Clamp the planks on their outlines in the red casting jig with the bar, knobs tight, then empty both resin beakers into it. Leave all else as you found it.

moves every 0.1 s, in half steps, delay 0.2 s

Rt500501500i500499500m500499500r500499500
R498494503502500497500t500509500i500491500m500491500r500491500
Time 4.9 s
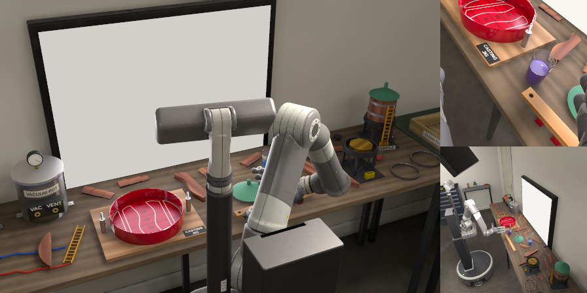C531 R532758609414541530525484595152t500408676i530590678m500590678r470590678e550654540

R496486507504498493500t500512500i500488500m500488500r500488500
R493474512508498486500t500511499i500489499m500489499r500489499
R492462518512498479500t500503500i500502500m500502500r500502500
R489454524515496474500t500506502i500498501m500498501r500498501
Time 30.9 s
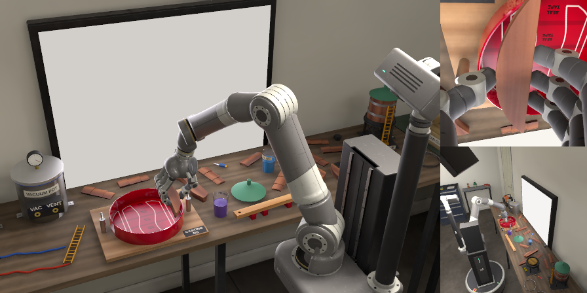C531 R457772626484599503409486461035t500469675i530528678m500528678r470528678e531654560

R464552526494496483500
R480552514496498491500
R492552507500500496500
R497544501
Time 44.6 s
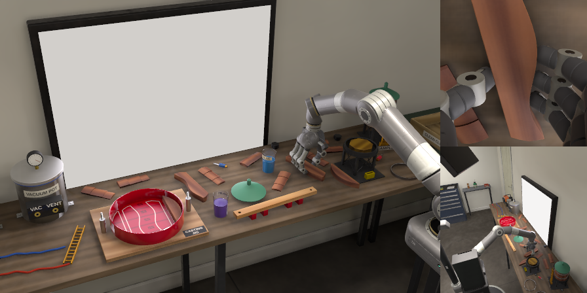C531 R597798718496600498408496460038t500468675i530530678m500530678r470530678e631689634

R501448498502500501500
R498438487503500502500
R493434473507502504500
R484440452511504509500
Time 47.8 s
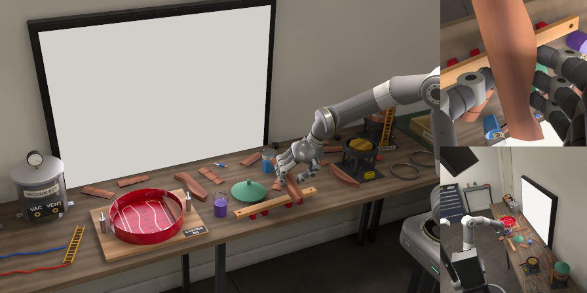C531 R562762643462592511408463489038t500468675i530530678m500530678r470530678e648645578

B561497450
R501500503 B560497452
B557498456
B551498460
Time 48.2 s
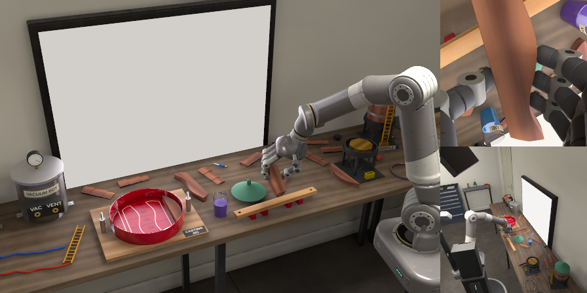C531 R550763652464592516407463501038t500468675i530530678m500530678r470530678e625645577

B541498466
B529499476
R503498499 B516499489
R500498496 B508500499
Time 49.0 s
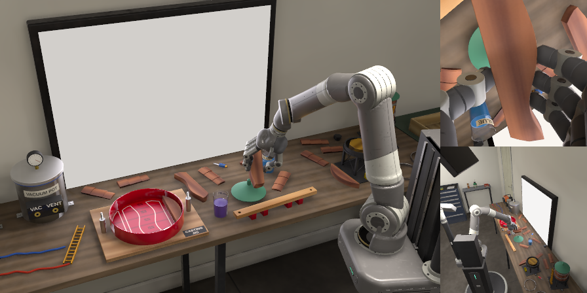C531 R533762660465592520408463511038t500468675i530530678m500530678r470530678e601645577

B556502547
B560502550
B560503551
B558503550
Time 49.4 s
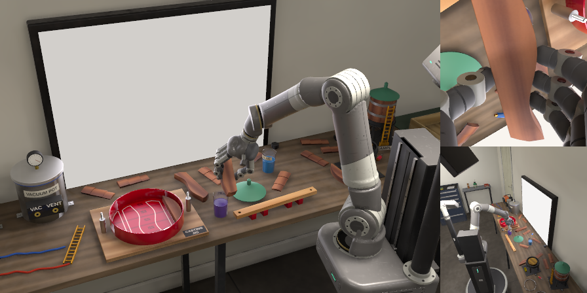C531 R496763640463592515407463498038t500468675i530530678m500530678r470530678e576645568

B553502544
B545502536
B534501528
B521501517
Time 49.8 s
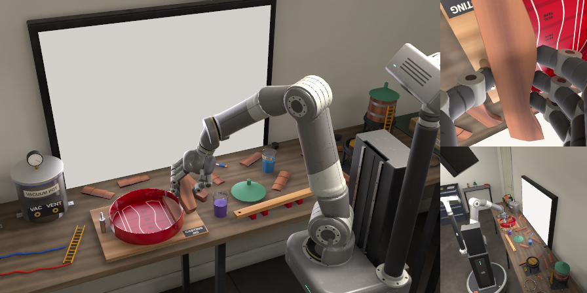C531 R466763619462592510408464487038t500468675i530530678m500530678r470530678e552645556

R506498506
R504498505
R503498502
hold
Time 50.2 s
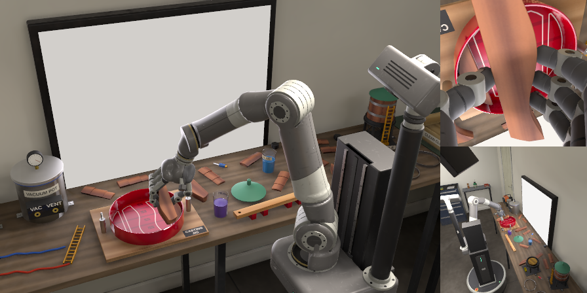C531 R456763611462592509409464482038t500468675i530530678m500530678r470530678e547645553

hold
hold
hold
hold
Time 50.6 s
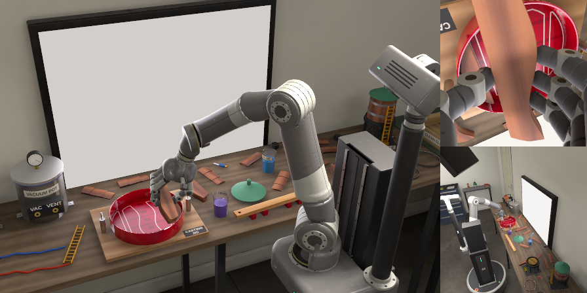C531 R457762611461592509409463482038t500468675i530530678m500530678r470530678e547645553

R492508509499500495500
R484518520497500489500
R470530531495500481500
R463538541493500473500
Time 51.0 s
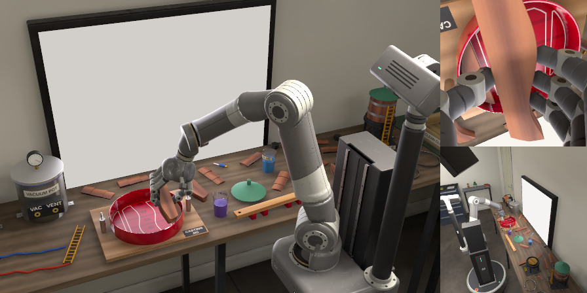C531 R455764613465593508407467483038t500468675i530530678m500530678r470530678e542646554

R459546548492500470500
R457550551494500471500
R464554542495502476500
R473556531497502482500
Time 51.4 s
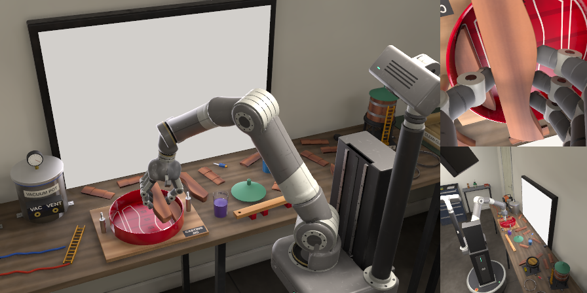C531 R446776624489599501402489484038t500468675i530530678m500530678r470530678e519659562

R486554517497500489500
R495552509
R499544502
R501534498
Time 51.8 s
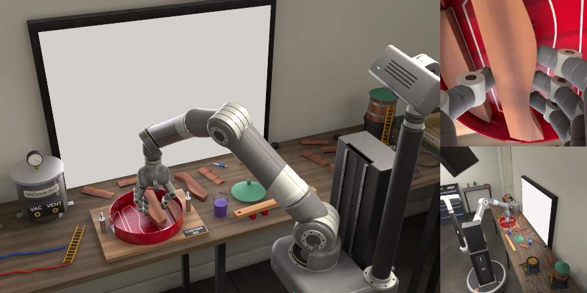C531 R443787628496600499401496485038t500468675i530530678m500530678r470530678e508670567

R501522498
R500512500
R500504500
hold
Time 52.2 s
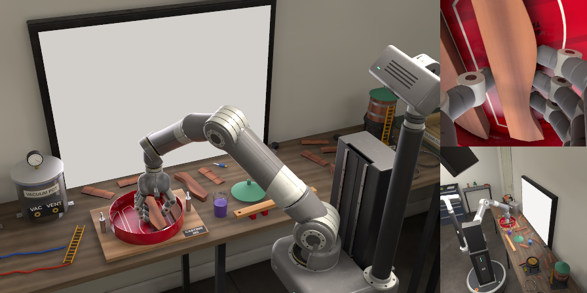C531 R443792628496600499401496485038t500468675i530530678m500530678r470530678e506672568

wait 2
Rt500509498i500494499m500494499r500495499
Rt500503500i500498500m500498500r500498500
Rt500499500i500501500m500501500r500501500
Rt500498500i500502500m500502500r500502500
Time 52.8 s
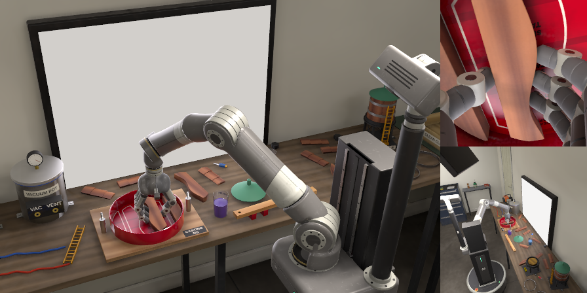C531 R443792628496600500401496485039t500468676i530531678m500530678r470530678e506672568

Rt500497500i500504500m500504500r500504500
hold
Ri500502500
Rt500498500
R500500500499500497500t500498500m500501500r500501500
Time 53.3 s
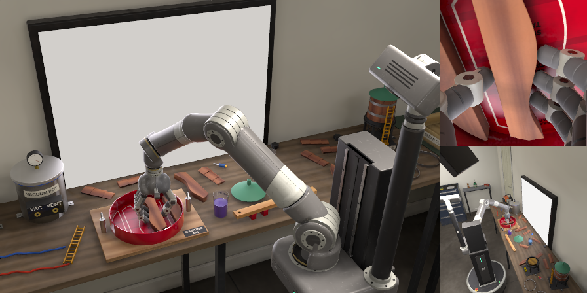C531 R443792628496600500401496485046t500465676i530534678m500534678r470534678e506672568

R500498500501500494500i500501500m500501500r500501500
R498494499503500488500
R498490499504500481500t500499500r500501500
R497490501503498474500
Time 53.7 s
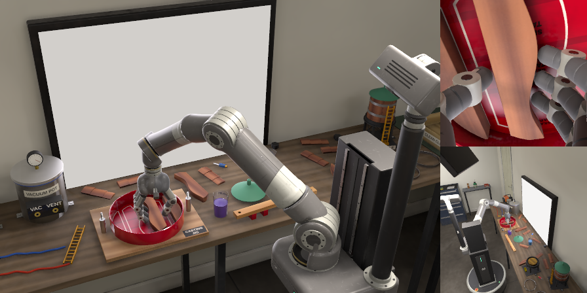C531 R443792628501600500401501485048t500463676i530535678m500535678r470535678e504673568

R497490501504498470500
R501490503505500468500
R507490504505500471500
R511492504504500477500
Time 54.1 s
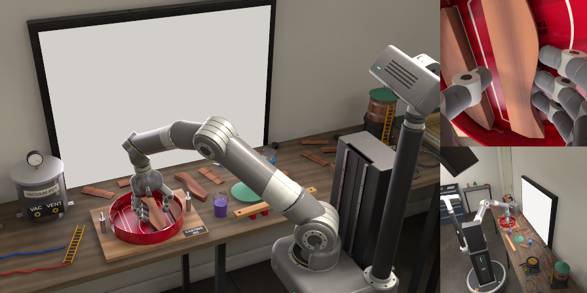C531 R444789628524597504404525484049t500463676i530535678m500535678r470535678e496682566

R513496505504500486500
R513498505502500492500
R511500504
R509500505
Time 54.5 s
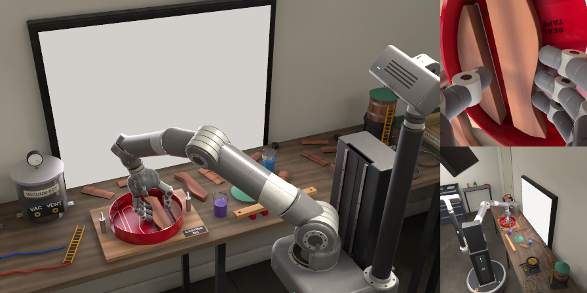C531 R446788629533594506407534485049t500463676i530535678m500535678r470535678e493686565

R505500503
hold
hold
R497492498
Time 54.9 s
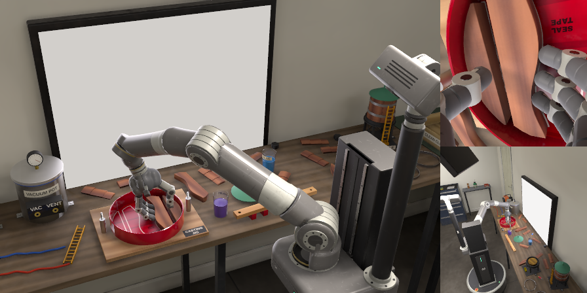C531 R448788630534594506407534485049t500463676i530535678m500535678r470535678e493686566

R493482496
R490462494498498503500
R490444494498498508500
R495426497497502512500
R501418503498504515500t500496500i500504500m500505500r500504500
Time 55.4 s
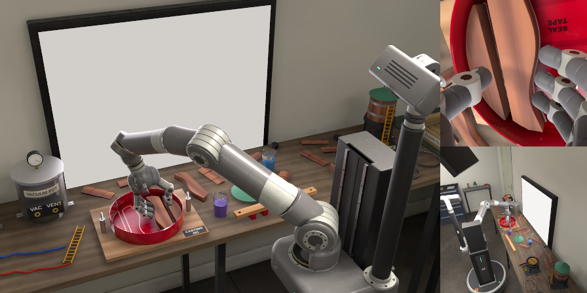C531 R445780629531595505406531484049t500463676i530535678m500535678r470535678e496682565

R513428517500510516500t500487500i500512500m500513500r500513500
R529446530501518514500t500479500i500520500m500521500r500521500
R543470546503526511500t500473500i500526500m500526500r500526500
R555488557504532509500t500472500i500527500m500527500r500527500
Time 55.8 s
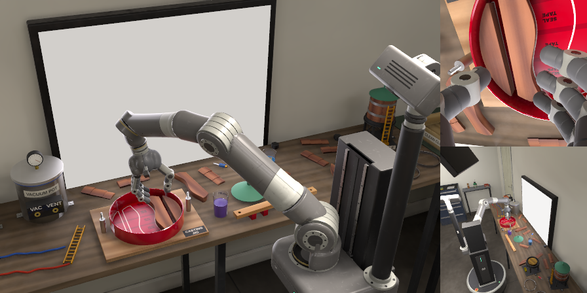C531 R448765632520598503402520491068t500454676i530545678m500545678r470545678e505672565

R559498562504536509500t500475500i500525500m500522500r500522500e520486514
R562500564504536509500t500482500m500516500r500516500
R561500563504536509500t500489499
R561500563504536509500
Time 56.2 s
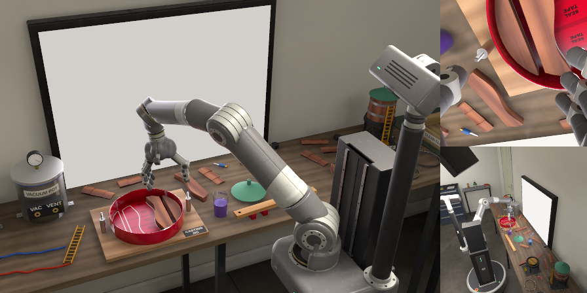C531 R461764645513599502402512518126t500425677i530575679m500574679r470574679e510668568

R563500562504536509500
R564498560505536507500
R566498557505536507500t500499500
R567500552505536507500
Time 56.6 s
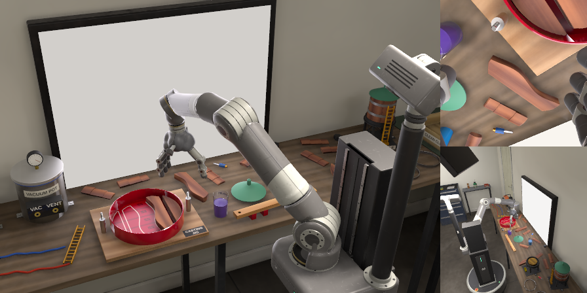C531 R473764657508600502409506541134t500421676i530578678m500578679r470578679e514667574

R570500547505536507500
R573500545507536508500
R572498544506536510500
R572498544506534510500
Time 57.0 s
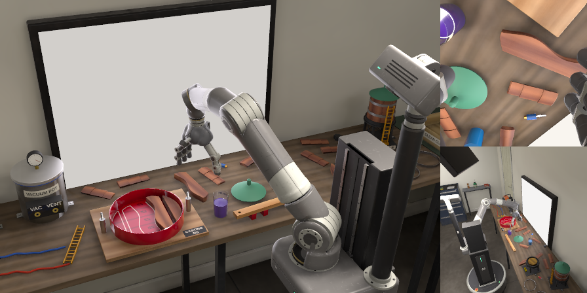C531 R490764670502600505426498568134t500420676i530578678m500578679r470578679e519665577

R574500543505534507500
R576500540505536507500e514498512
R577500535507536508500
R578500533507536508500
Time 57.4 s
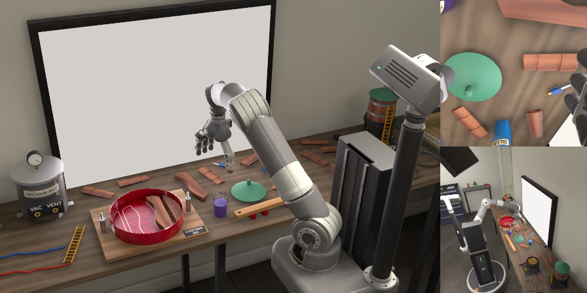C531 R504763678497600508445492583135t500420676i530578678m500578679r470578679e523663581

R580498530506536506500
R582500527506536506500
R582500522508536507500
R582498518508536507500
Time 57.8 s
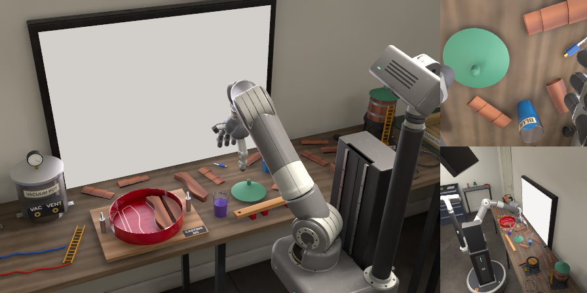C531 R521763686494599514470485594135t500420676i530578678m500578679r470578679e527662583

R582498518508534507500
R583500516508534507500
R586500515507536508500
R586500515507536508500
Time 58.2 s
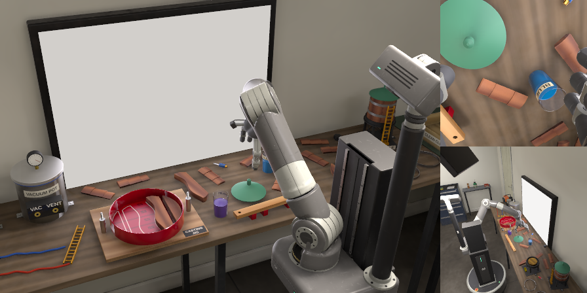C531 R539763690494598521498479598135t500420676i530578678m500578679r470578679e532660584

R585500512508536507500e510500510
R583500509508536507500e509500508
R584500502508536507500e514498508
R588498500508536507500e517498507
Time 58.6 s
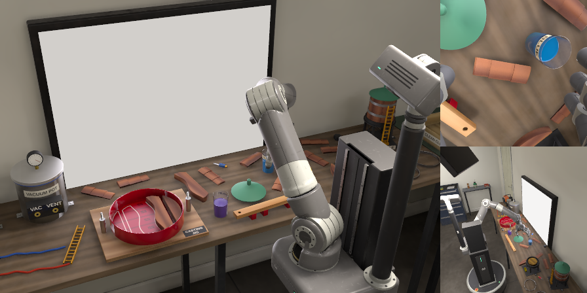C531 R558763693494596528526475593135t500420676i530578678m500578679r470578679e535660587

R586500495508536507500
R584500491506534506500
R585498489506534506500
R584500486508536507500
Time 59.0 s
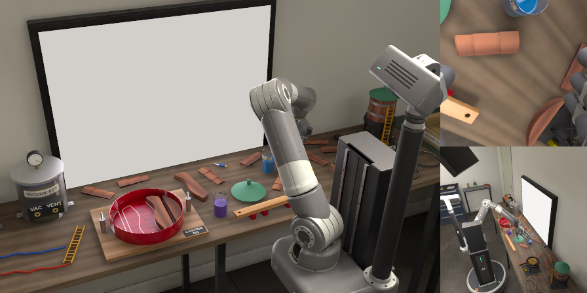C531 R580763692498594534555472579135t500420676i530578678m500578679r470578679e539659588

R584500482508536507500
R581500480506536506500
R577500482507534504500
R567502484507530504500
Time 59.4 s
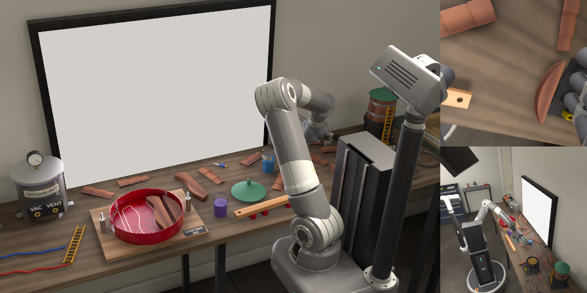C531 R596763689502592539573472562135t500420676i530578678m500578679r470578679e543658589

R554500487507522504500
R536500491504514505500
R517500494502508501500
hold
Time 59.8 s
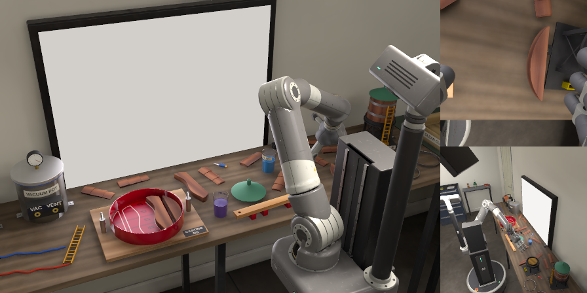C531 R610763686507590542586473544135t500420676i530578678m500578679r470578679e546658591

hold
hold
R505506503494500499500
R508514507489500496500
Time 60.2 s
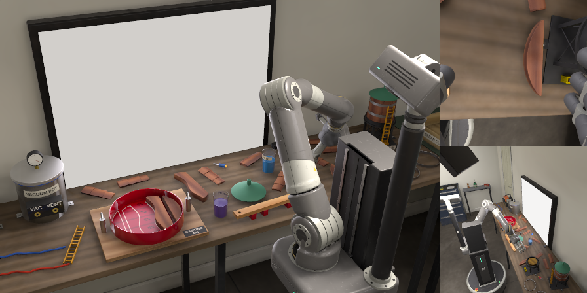C531 R611763686508590542586473542135t500420676i530578678m500578679r470578679e546658590

R515524511483502493500
R518532513480504491500
R522540513474504489500
R526546515472504488500
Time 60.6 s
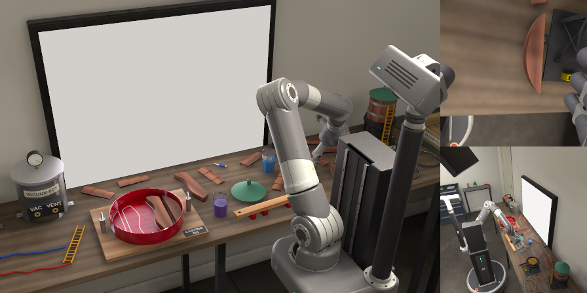C531 R614768687513594531586474544135t500420676i530578678m500578679r470578679e542666600

R523550516475502490500
R519552511482502494500
R517550507489502498500
R513550505494500503500
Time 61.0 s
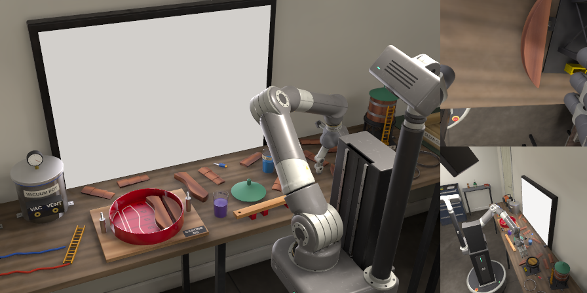C531 R619779690519597513585477547135t500420676i530578678m500578679r470578679e541680614

R510546506494500506500e520530530
R509542505495500509500e523528527
R507540504494500510500
R508534502495500513500
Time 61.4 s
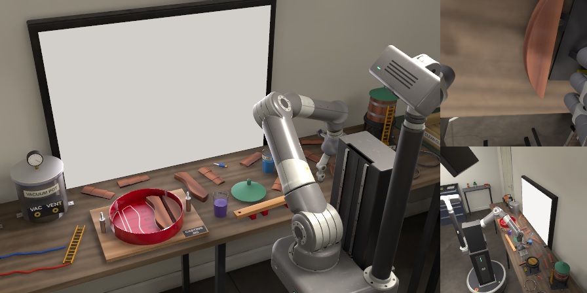C531 R622789691516598508586482547135t500420676i530578678m500578679r470578679e545687621

R505528503495500513500
R503522502496500511500
R500518500496500507500
R500510500497500505500
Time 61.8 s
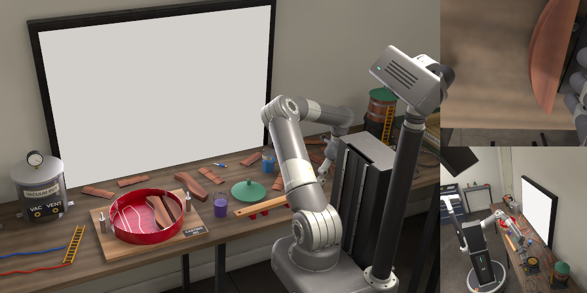C531 R623796692507600503587492548135t500420676i530578678m500578679r470578679e553691625

R500504500
hold
hold
Rt500502501
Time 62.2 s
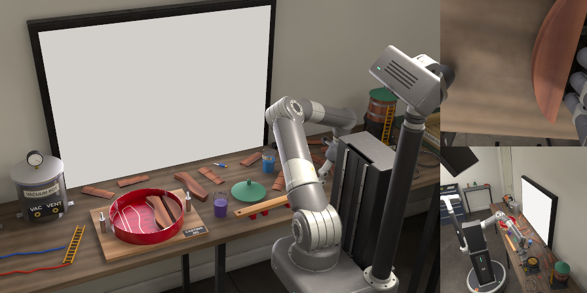C531 R623798692504600502588496548135t500420676i530578678m500578679r470578679e555692626

R498500499t500507501i500498500m500498500r500498500
Rt500502501i500501500m500501500r500501500
Rt500506501i500497500m500498500r500498500
Rt500511502i500495501m500495501r500495501
Rt500514501i500493501m500493501r500493501
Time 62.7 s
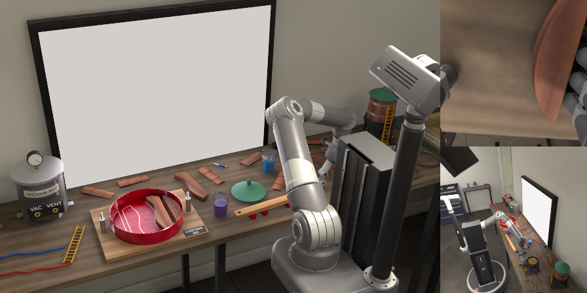C531 R623798692504600502588496548131t500423677i530577678m500577679r470577679e555692626

Rt500496498i500500499m500500499r500500499
Rt500496499i500500499m500501499r500501499
Rt500492498m500501499r500501499
Rt500501500i500498500m500499500r500498500
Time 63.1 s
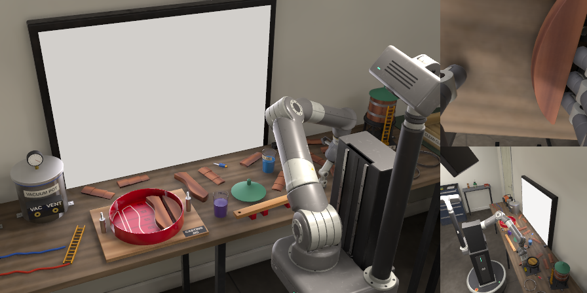C531 R623798692504600502588496548122t500428677i530573678m500574679r470574678e555692626

Rt500501499i500497500m500498500
Rt500503500i500498500m500499500r500499500
Rt500508501i500496501m500496501r500497501
R498500499t500499500i500499500m500500499r500500499
Rt500504500i500497500m500497500r500497500
Rt500497499i500500499m500499499r500499499
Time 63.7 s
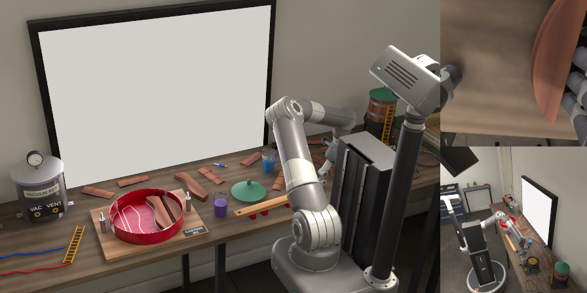C531 R623798692504600502588496548118t500430677i530570678m500572679r470571679e554692626

Rt500501500i500499500m500499500r500499500
Rt500499499i500499500m500497500r500497500
Rt500503500i500497500
Rt500500499i500499500
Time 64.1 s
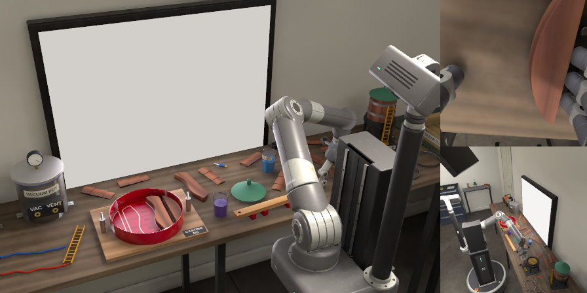C531 R622798691504600502588496548117t500430676i530569678m500570678r470570678e554692626

Rt500503500i500498500m500498500r500498500
Rt500501500i500498500m500497500r500497500
Rt500502500m500498500r500498500
Rt500508501i500494501m500495501r500495501
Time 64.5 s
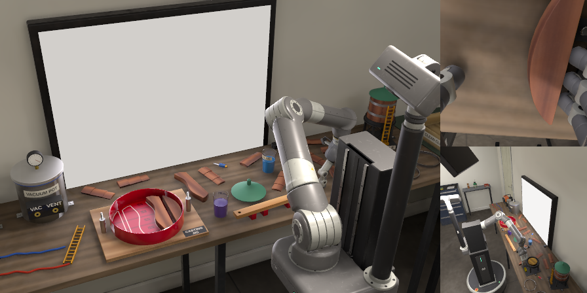C531 R622798691504600502588496548112t500432676i530567678m500567678r470567678e554692626

Rt500501500i500499500m500499500r500499500
Rt500505500i500496500m500496500r500496500
R498500499t500498500i500500499m500500499r500500499
Rt500504500i500497500m500497500r500497500
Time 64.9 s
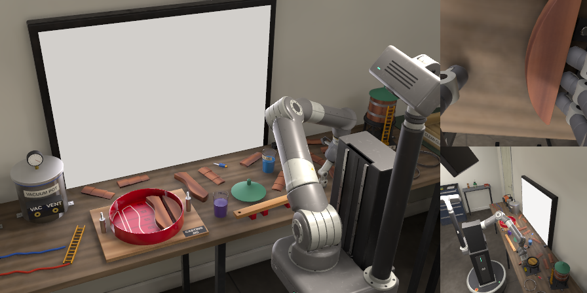C531 R622798691504600502588496548105t500435676i530563678m500564678r470564678e554692626

Rt500499500i500499500m500499500r500499500
Rt500506500i500496500m500496500r500496500
Rt500502500i500498500m500497500r500497500
Ri500498500m500498500r500498500
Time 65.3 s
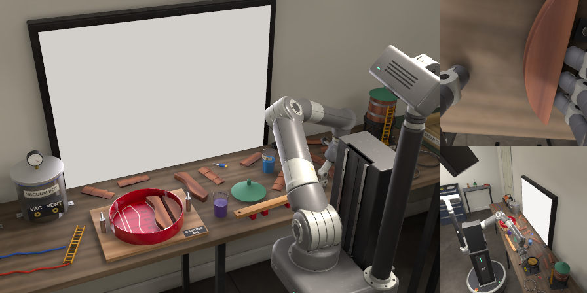C531 R622798691504600502588496548100t500438676i530561678m500561678r470561678e554692626

R499500497i500497500m500497500r500497500
Ri500499500m500499500r500499500
Rt500505500i500496500m500496500r500496500
Rt500501500i500499500m500499500r500499500
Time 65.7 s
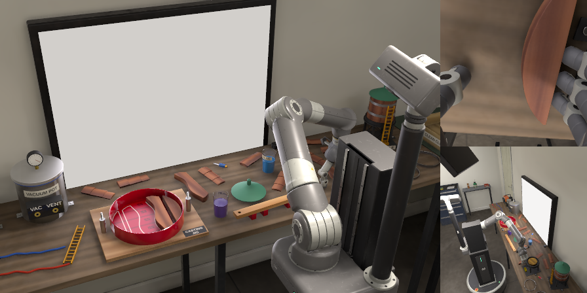C531 R622798691504600502588496548097t500438676i530559678m500559678r470559678e554691626

Rt500506500i500496500m500496500r500496500
Rt500501500i500499500m500499500r500499500
Rt500502500i500498500m500498500r500498500
Ri500498500m500498500r500498500
R498500499t500502500
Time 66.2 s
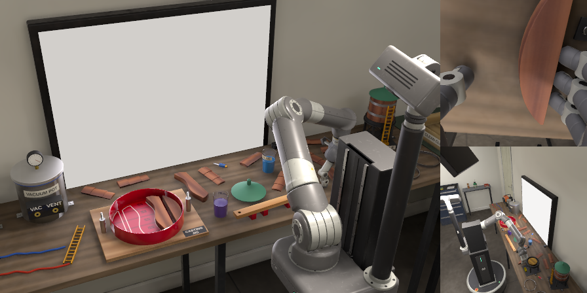C531 R622798691504600502588496548091t500442676i530556678m500556678r470556678e554691626

Rt500508500i500495500m500495500r500495500
Rt500501500i500499500m500499500r500499500
Rt500505500i500496500m500496500r500496500
Rt500501499i500499500m500499500r500499500
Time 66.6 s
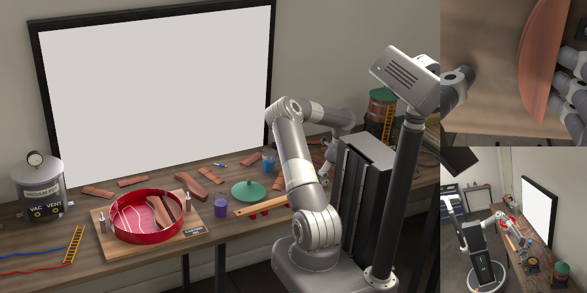C531 R622798691504600502588496548083t500446676i530553678m500553678r470553678e554691626

Rt500505499i500497500m500497500r500497500
Rt500501500i500499500m500499500r500499500
R498500499t500506500i500496500m500496500r500496500
Rt500501500i500498500m500498500r500498500
Rt500505500i500498500m500498500r500498500
